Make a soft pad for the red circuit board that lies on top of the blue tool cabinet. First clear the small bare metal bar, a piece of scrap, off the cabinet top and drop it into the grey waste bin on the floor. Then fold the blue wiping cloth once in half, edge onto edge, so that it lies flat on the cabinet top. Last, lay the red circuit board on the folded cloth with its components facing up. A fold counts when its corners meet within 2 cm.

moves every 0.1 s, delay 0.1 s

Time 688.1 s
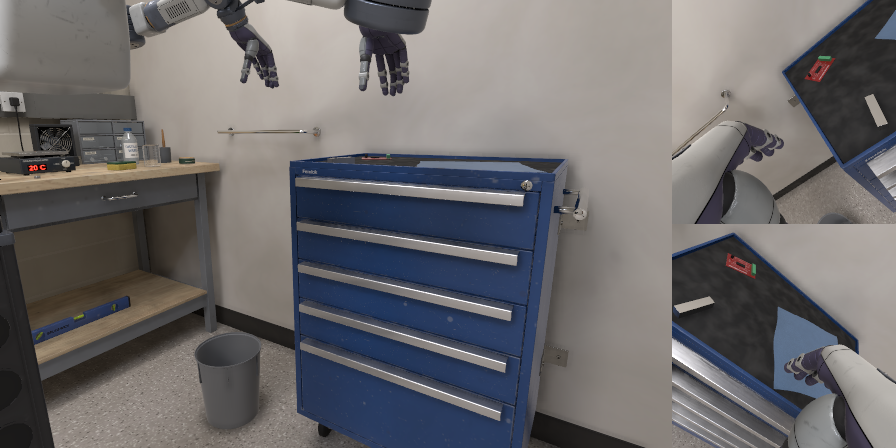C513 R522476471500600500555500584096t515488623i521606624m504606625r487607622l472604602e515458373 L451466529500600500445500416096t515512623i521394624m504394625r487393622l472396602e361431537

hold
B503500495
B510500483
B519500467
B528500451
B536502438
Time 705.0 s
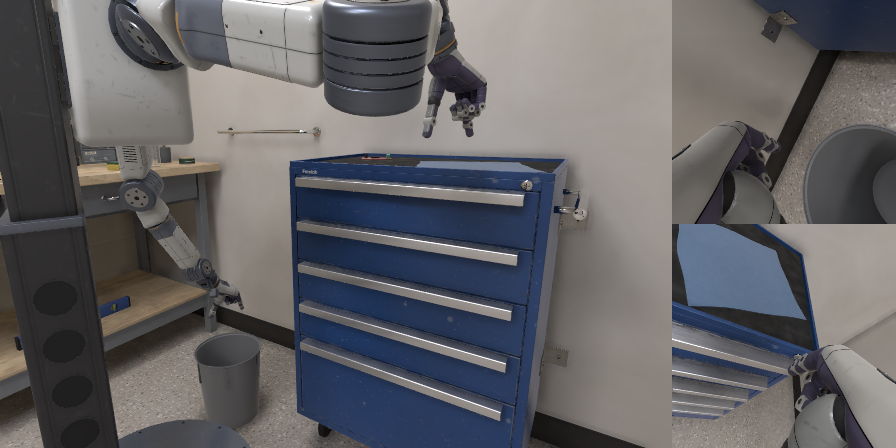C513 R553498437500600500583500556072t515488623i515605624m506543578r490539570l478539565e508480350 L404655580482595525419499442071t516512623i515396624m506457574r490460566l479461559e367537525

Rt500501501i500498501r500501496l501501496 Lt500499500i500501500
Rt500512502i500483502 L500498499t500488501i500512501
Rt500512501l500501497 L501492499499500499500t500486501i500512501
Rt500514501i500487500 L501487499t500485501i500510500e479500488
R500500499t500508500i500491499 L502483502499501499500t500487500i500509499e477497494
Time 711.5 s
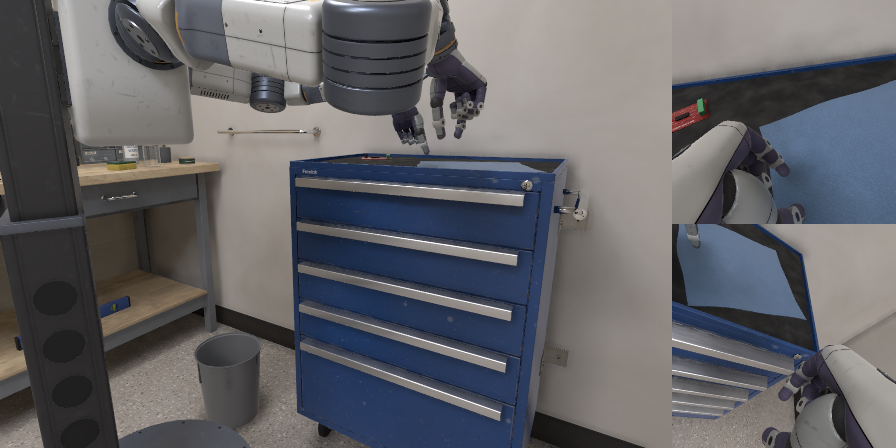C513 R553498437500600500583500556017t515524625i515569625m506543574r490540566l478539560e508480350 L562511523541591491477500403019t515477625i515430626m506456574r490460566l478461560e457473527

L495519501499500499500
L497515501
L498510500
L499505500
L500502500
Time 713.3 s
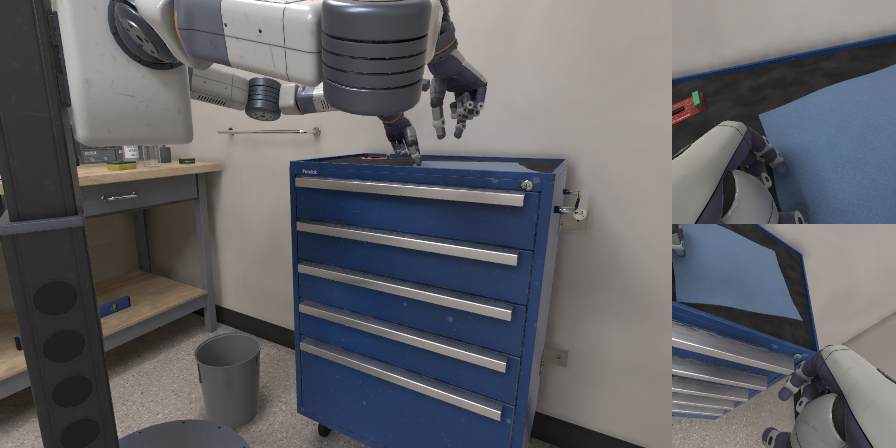C513 R553498437500600500583500556017t515524625i515569625m506543574r490540566l478539560e508480350 L557518528536593489470501405025t517481624i515427625m506456574r490460566l478461560e452478534

L486504519502507506500
L486504517502507506500t496499500i500498500
L485504517502508506500t496500500
L485503518502508506500t497495499i500505499m500500499r500500499l501500499
L485504519502508506500t498490499i501510499m500500497r500500497l501500497
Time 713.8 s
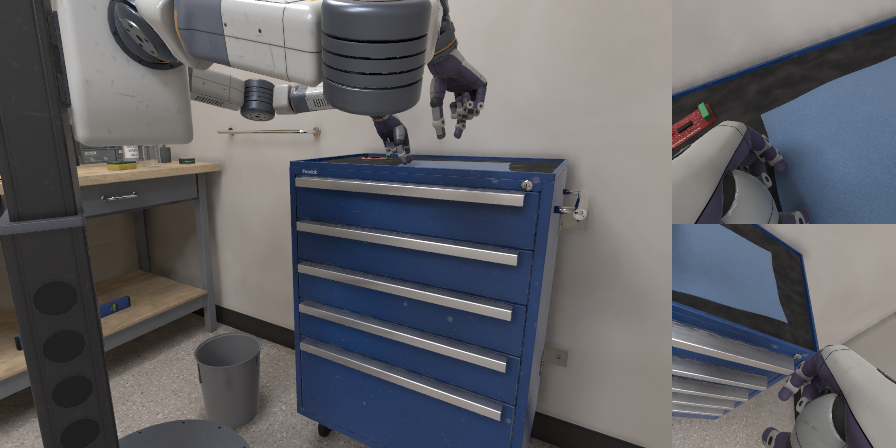C513 R553498437500600500583500556017t515524625i515569625m506543574r490540566l478539560e508480350 L551518535528595488460500409026t517481624i515425625m506456574r490460566l478461560e448477541

L486503518503507506500t499486498i502513498
L486503517503507505500t499490499i501509499m500500497r500500497
L487503517503508505500t498495499i500504499m500500497r500500497l501499497
L487503517503508505500t498500500i499500500m500500497
L487502517503508505500t497502501i499498501m500500497r500500497
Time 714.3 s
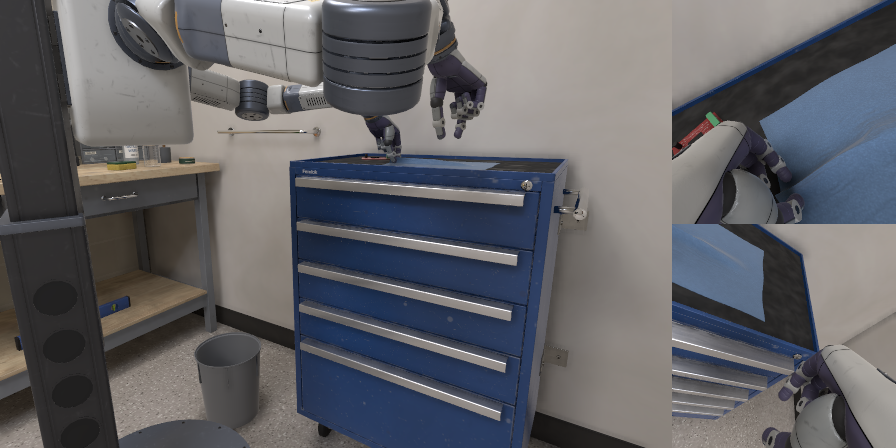C513 R553498437500600500583500556017t515524625i515569625m506543574r490540566l478539560e508480350 L544519544518598490447500415006t518468622i516438623m506456569r490460561l479460555e441477550

L486503517503507505500t497504501r500499498l500499499
L487503517503507505500i500498501r500499499
L487503517504507506500t498503501m500500501r500499501l500500501
L488504515503507505500m500500503r500500502l500501502
L489504514503506504500i499498501r500500503l500501503
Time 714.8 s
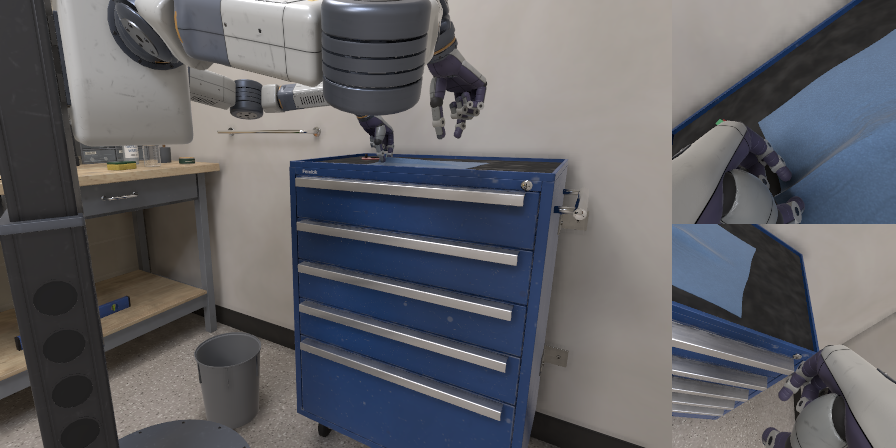C513 R553498437500600500583500556017t515524625i515569625m506543574r490540566l478539560e508480350 L538518551510599493439501421009t517471623i516436624m507456568r490459560l479460555e437476554

L492504509502504503500t498502501m500500503
L496504506501502502500m500500502r500500502
Lm500500502l500500501
Lt499501500r500500501
Lr500500501l500500501
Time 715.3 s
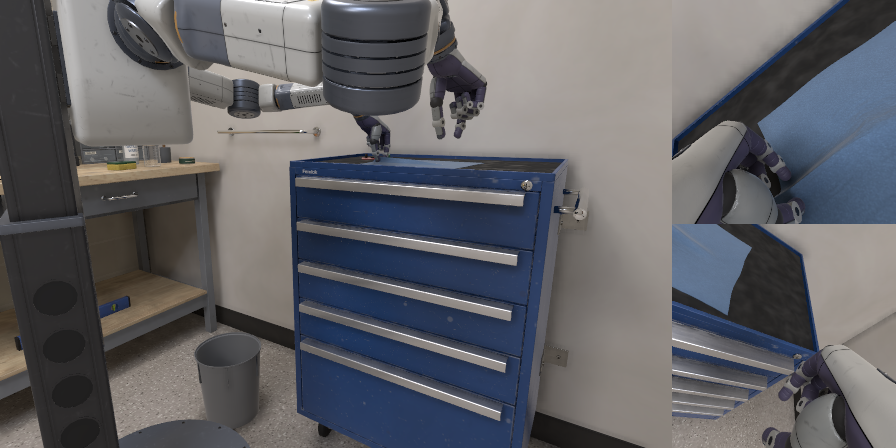C513 R553498437500600500583500556017t515524625i515569625m506543574r490540566l478539560e508480350 L536518554507600495435501424010t517471624i515435625m507457572r490459564l478460558e435476556

R502500506 Lm500500501
R506501517499499499500
R511501531498497499500
R515502544497496498500
R517501553497496497500 Lr500500501
R518502557497496497500
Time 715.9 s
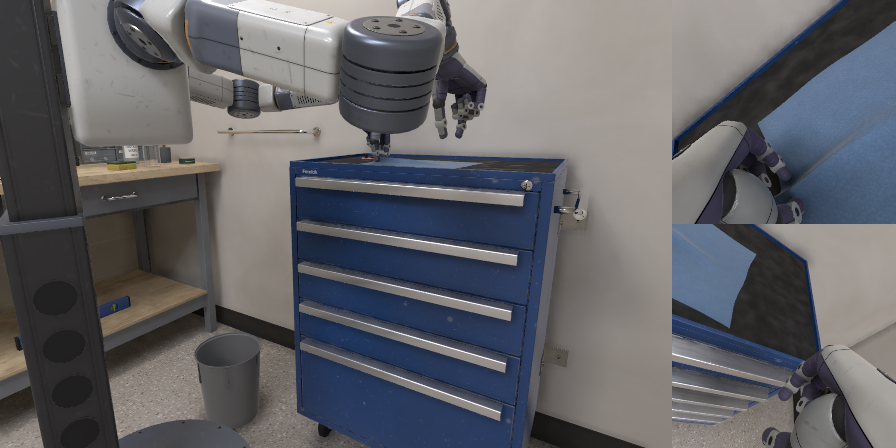C513 R557499449502600498581500559017t515524625i515569625m506543574r490540566l478539560e516486367 L536518554507600495435501424010t517471624i515436625m507457573r490459564l478460558e435476556

R518501558497496497500 Li500499500
R519502558497495497500
R519501558497495497500e509499558
R519502557498495497500
R518502558498496497500e505486552
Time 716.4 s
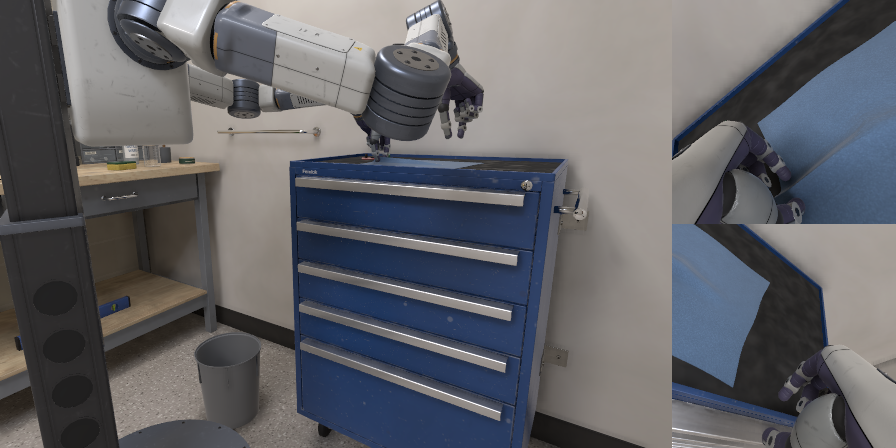C513 R566499473505600493577500564017t515524625i515569625m506543574r490540566l478539560e523486390 L536518554507600495435501424010t517472624i516436625m507457573r490459565l478460558e435476556

R519502557497496497500e503479550
R519503555497496496500e501475548
R520508553498496497500e497477548
R520514549499496497500e495478545
R519521540e492486537
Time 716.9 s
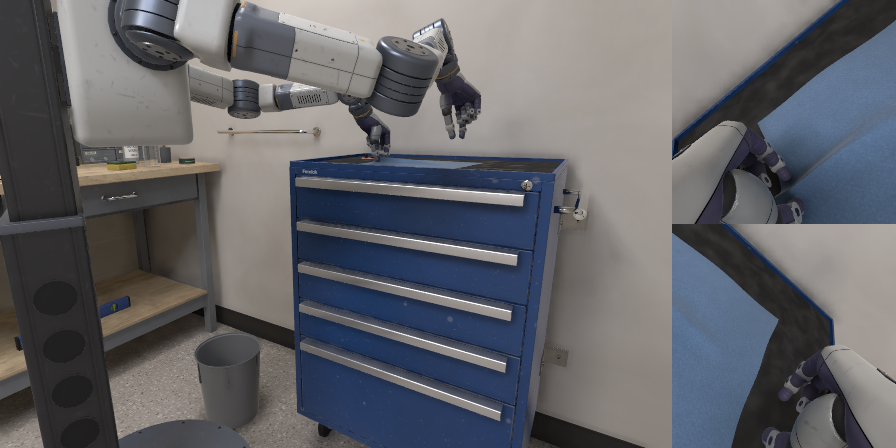C513 R577501502511599488572501570017t515524625i515569625m506543574r490540566l478539560e524474419 L536518554507600495435501424010t517472624i516436625m507457573r490459565l478460558e435476556

R517525529500499499500
R514524519
R509518511
R505510505
hold
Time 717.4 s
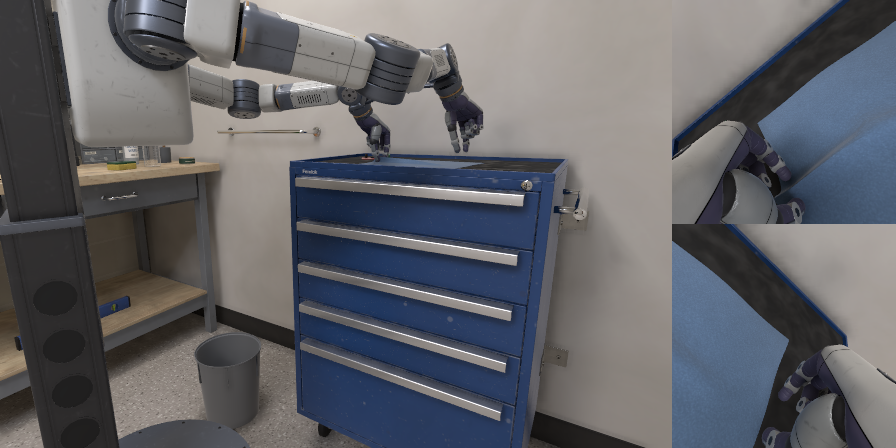C513 R584510513512599487570501571017t515524625i515569625m506543574r490540566l478539560e521473430 L536518554507600495435500424010t517472624i516436625m507457573r490459565l478460558e435476556

hold
hold
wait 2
R501502501
hold
hold
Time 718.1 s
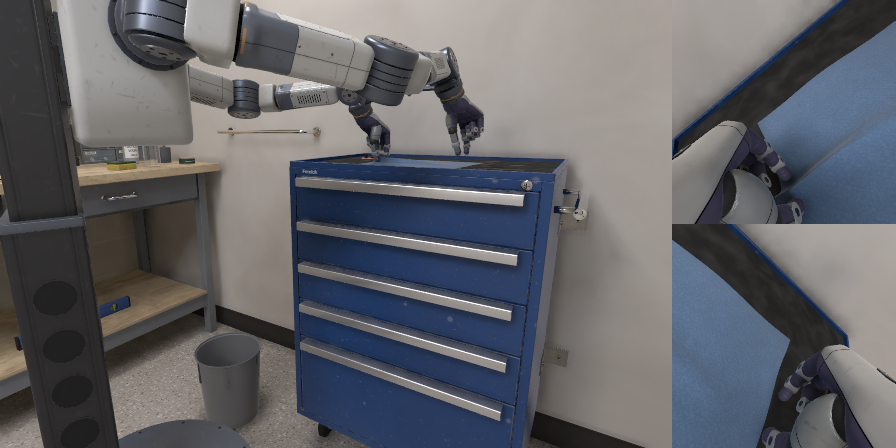C513 R584511513512599488570500571017t515524625i515569625m506543574r490540566l478539560e521473430 L536518554507600495435501424010t517472624i516436625m507457573r490459565l478460558e435476556

hold
R501504501t500497500i500503500
R501511502
R501518503500500499500
R501520503t500499500
R501517503
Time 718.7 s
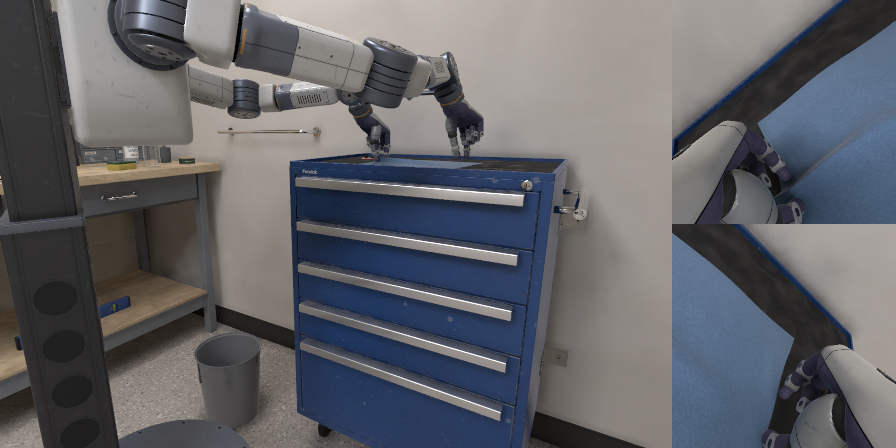C513 R584514513512599488570500571021t515521625i515572625m506543574r490540566l478539560e520475431 L536518554507600495435501424010t517472624i516436625m507457573r490459565l478460558e435476556

R501511502
hold
R500505500
hold
hold
Rt502504500i500497500 Lt499500500i500501500
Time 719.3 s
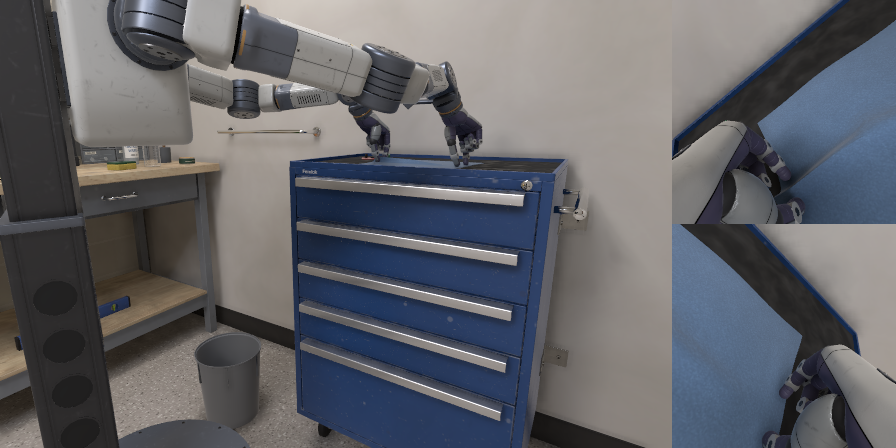C513 R584518514513598488570499571022t514521624i515572625m506543574r490540566l478539560e520476431 L536518554507600495435501424010t517471624i516435625m507457573r490459565l478460558e435476556

Rt502505500i500496500 Lt499495499i500505499r500500499
R501504500t501505500 Lt499493499i501508499m500500497r500500497l501500498
Rt501505500i500496500 Lt499493499
Rt501505500i500496500 Lt499495499i500504499m500500497r500500497l501499498
Ri500496500 Lt499496499i500503499m500500497r500500497l500500498
Rt501505500i500495500 Li500503499m500500497l500500498
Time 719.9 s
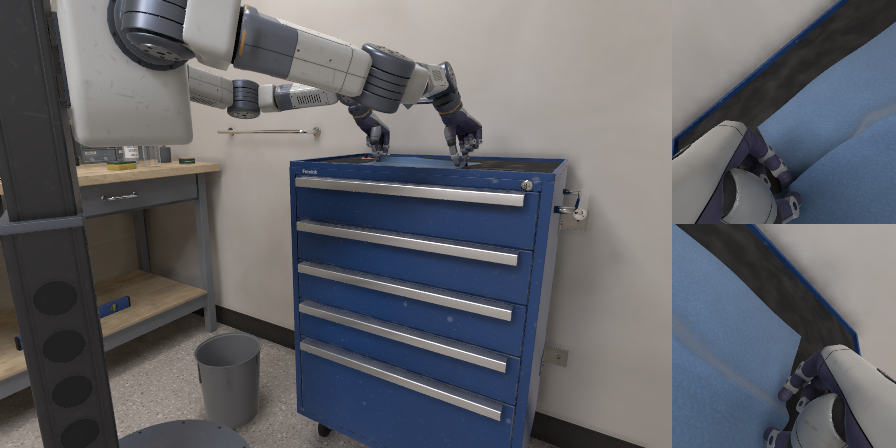C513 R584518514513598488570499571014t514526624i515568625m506543574r490540566l478539560e520476431 L536518554507600495435501424000t516464622i516443624m507457569r491459562l479460556e435476556

R501504500t501505500i500495500 Lm500500497r499500497l500500498
Ri500495500 Lt499498500m500500497r499500497l500499498
Rt500505500i500495500 L501504501m500500497l500499498
Rt500505500i500495500 Li500501500r500499498l500499498
Rt500505500i500495500 Lt499498500m500499498r500499498l500499498
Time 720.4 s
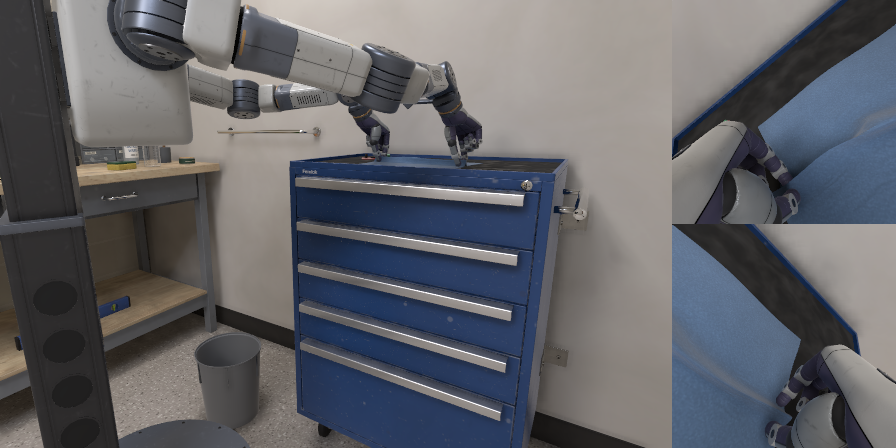C513 R584518514513598488570499571006t515531625i515562626m506543574r490540566l478539560e520476431 L536519554507600495435500424000t516462622i517445623m507456565r490460558l478459553e435476556

R502504500t501505500i501494500 L501504501
Rt501505500i501494500 Li500502500r500499499
Rt500506500i501494500 Lt499497500r500498499
Rt500506500i501494499 Lt500497499
Rt500506500i501493499 L501504501t500496499i501503499
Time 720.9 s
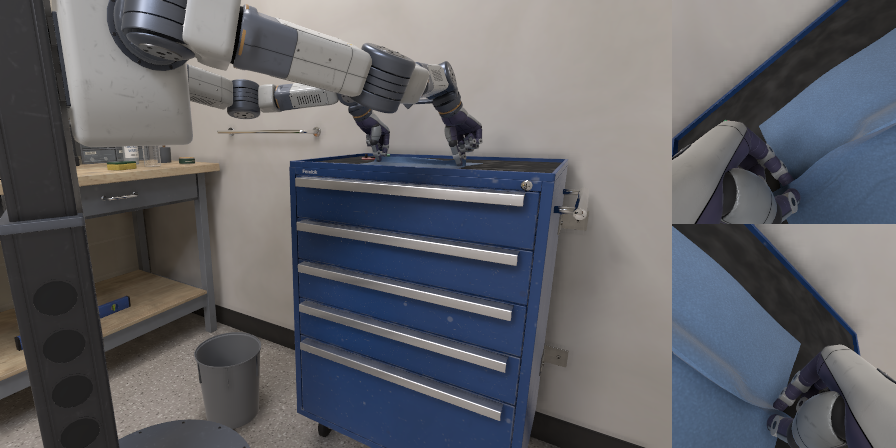C513 R584518514513598488570499571000t515538625i516555626m506543574r490540566l478539560e520476431 L536518554507600495435501424000t516462623i516445624m507455563r490458556l478458551e435476556

Rt500508499i501493498
Rt500506498r500500499
Rt501511496i502488496m500500497r500500497l501500498
R502504500t501513495i502487495
Rm500500497r500500497l501500497
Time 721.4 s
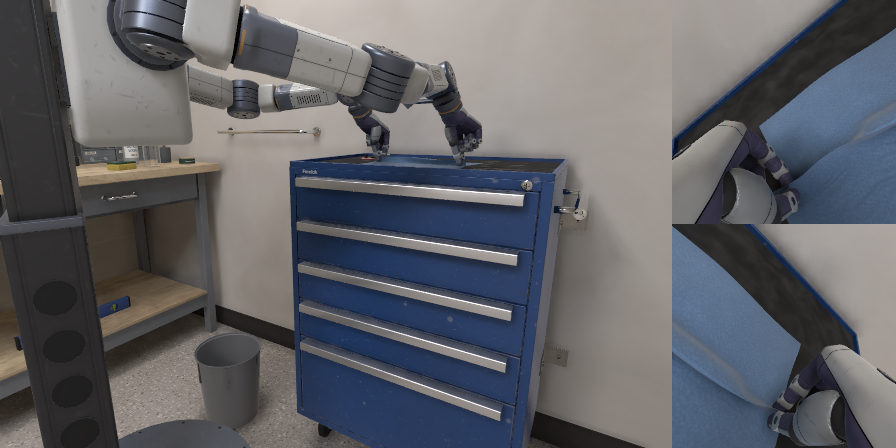C513 R584518514513598488570499571000t515539626i517553626m506543573r490540565l479539559e520476431 L535518554507600495435501424000t516461623i517445624m507455563r490457556l478458551e435476556

R501504500m500500497r500500497
Rm500500497r500500497l501500497
Rm500500497r500500497
Rm500500497r500500497l500500498
R502501500m500500497l500500498 L501500502
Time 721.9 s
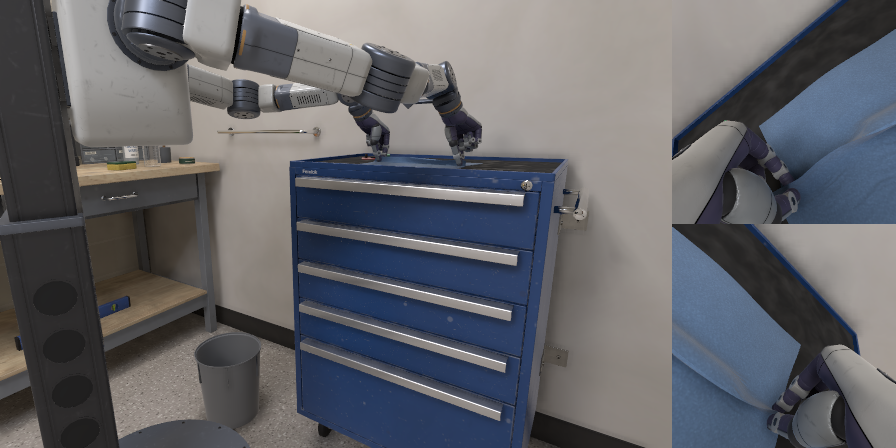C513 R584518514513598488570499571000t515538626i517552626m506543569r490540561l479539555e520476431 L536518554507600495435500424000t516461623i517445624m507455563r490457556l478458551e435476556

R503493502500499500500m500500497r500501497l500500498 L502492503501500500500
R504485503m500500497l500501498 L504483505501500499500
R504477504501500499500i502489496 L505475505
R503476504502500499500m500501498r499501499l500501499 L503474504501500499500
R502479504l500501499 L503478503
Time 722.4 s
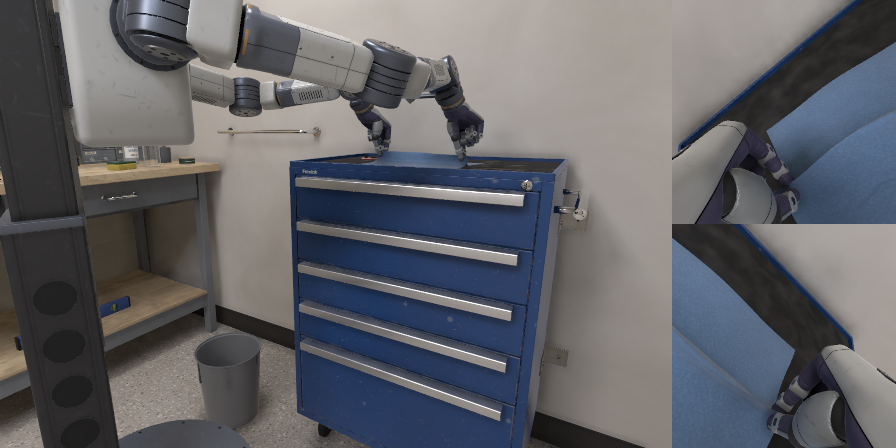C513 R586512515514598489570499571000t515538626i517551625m506543564r490541557l479540552e520472433 L537512555507600496435502424000t516461623i517445624m507455563r490457556l478458551e436472556

R502486502m500501499r500501499 L502486503501500499500
Rr500502499l500501499 L502493502
R501498500
hold
hold
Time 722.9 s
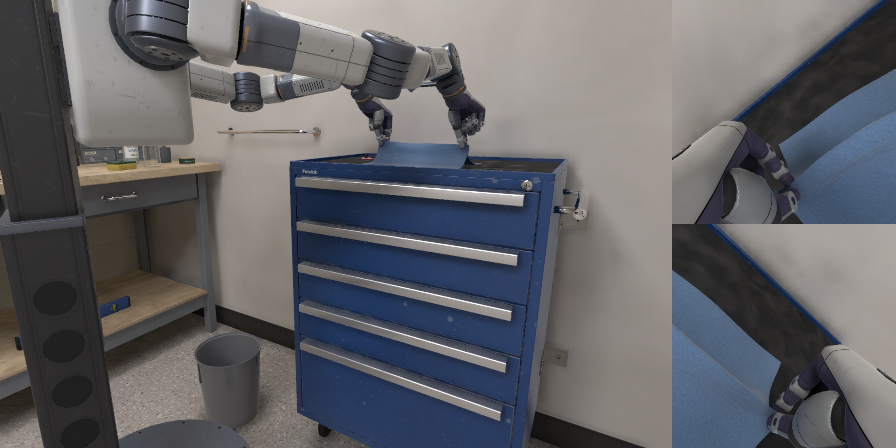C513 R586507516514599490570497572000t515538626i517551626m506545563r490543556l478542551e520470433 L538507556509600497435503424000t516461623i517445624m507455563r490457556l478458551e436471556

hold
L500501500
hold
L500502500
hold
hold
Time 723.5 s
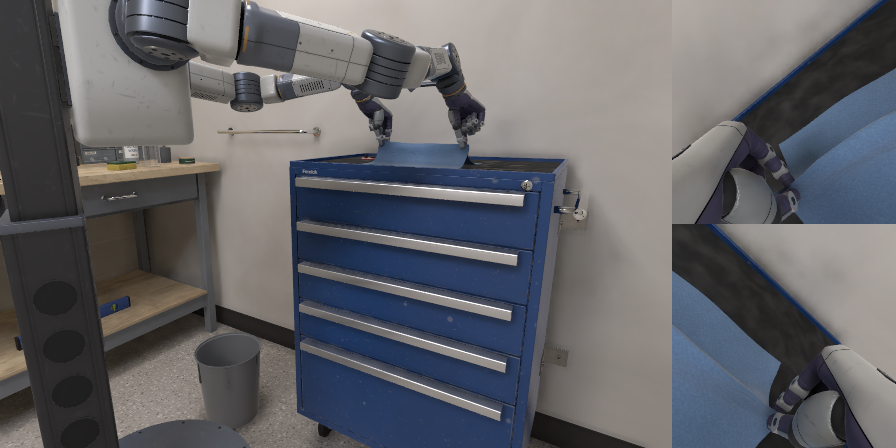C513 R586507516514598490570497572000t515538626i517551626m506545563r490543556l478542551e520470433 L538507556509600497435503424000t516461623i517445624m507455563r490457556l478458551e436471556

hold
R503488505503500497500 L503488505503500498500
R506475510506500495500 L507475509506500495500
R510461515508500492500 L510461514509500493500e500481502
R511457516510500491500 L511456516510500492500e502479501
